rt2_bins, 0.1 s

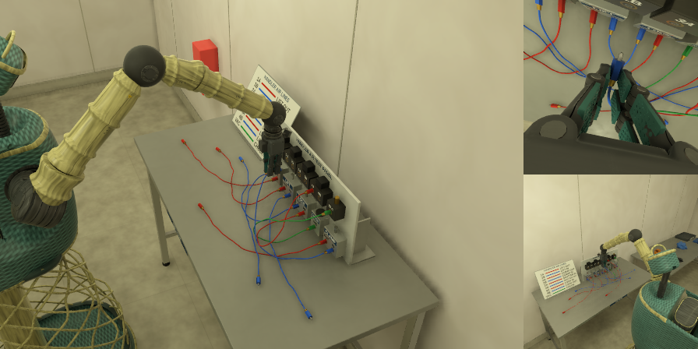R 842 -308 217, 0 0 -100, -12 -99 0, 13. Base. Camera 4 -1569 1368, 42 67 -61, 85 -53 0

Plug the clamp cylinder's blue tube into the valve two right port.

0 132 128 127 128 127 126 255 128 128 128
